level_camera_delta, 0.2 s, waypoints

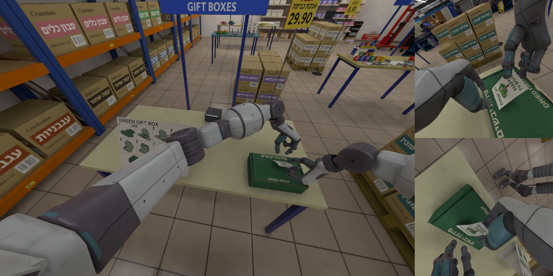R 393 559 376, -32 51 80, -22 78 -58, 8, tips 22 38 153, 23 78 155, 9 55 93. L 407 576 476, -2 99 -17, -99 1 16, 13, tips 21 -35 154, 23 -81 155, 9 -54 92. Base. Head 8 45. Camera 1499, 0 71 71, 100 0 0

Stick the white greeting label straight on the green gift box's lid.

R501512502500500500499t500500500i500500500m500500499 L500501500500500500499t500500500i500500500m500500500 B500500500
